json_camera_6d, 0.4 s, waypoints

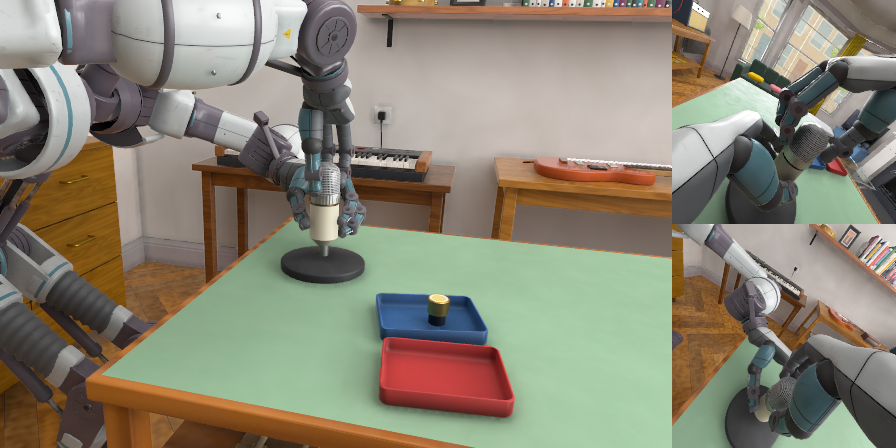R -19 -71 829, -4 96 29, 31 -26 91, 54, tips 22 21 153, 31 95 155, 5 95 155. L -21 -5 855, 1 68 -73, -100 -2 -3, 39, tips 23 -29 153, 31 -88 155, 7 -89 154. Camera 323, 3 -96 -29
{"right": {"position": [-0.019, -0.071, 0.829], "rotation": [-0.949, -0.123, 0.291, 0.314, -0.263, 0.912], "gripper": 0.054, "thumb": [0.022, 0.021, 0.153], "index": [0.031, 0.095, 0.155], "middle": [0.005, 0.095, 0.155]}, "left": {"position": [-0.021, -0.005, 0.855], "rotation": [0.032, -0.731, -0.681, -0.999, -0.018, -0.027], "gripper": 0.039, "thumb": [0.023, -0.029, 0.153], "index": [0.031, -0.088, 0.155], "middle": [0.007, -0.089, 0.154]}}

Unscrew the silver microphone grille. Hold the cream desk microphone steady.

{"right": {"position": [-0.017, -0.071, 0.831], "rotation": [-0.598, -0.252, 0.761, 0.801, -0.152, 0.579], "gripper": 0.055, "thumb": [0.022, 0.020, 0.153], "index": [0.031, 0.096, 0.155], "middle": [0.005, 0.095, 0.155]}, "left": {"position": [-0.021, 0.001, 0.857], "rotation": [0.043, -0.728, -0.684, -0.999, -0.028, -0.034], "gripper": 0.024, "thumb": [0.023, -0.065, 0.141], "index": [0.029, -0.061, 0.147], "middle": [0.006, -0.074, 0.150]}}
